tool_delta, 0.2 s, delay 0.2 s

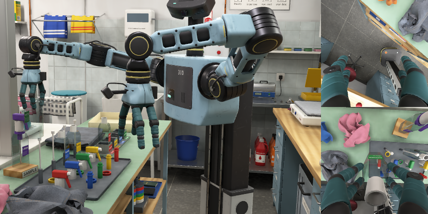R -476 253 1534, 0 100 0, 11 0 99, 50, tips 19 -31 130, 19 36 131, -19 34 131, -19 -32 131. L -51 238 987, 0 100 0, -44 0 90, 112, tips 19 66 131, 19 -66 131, -19 -66 131, -19 66 131. Base. Camera 599, 0 16 99, 100 -2 0

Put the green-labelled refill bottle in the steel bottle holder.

R500502499500500500485t500517496i500475493m500475493r500525493 L498502499500500500500 B462447500
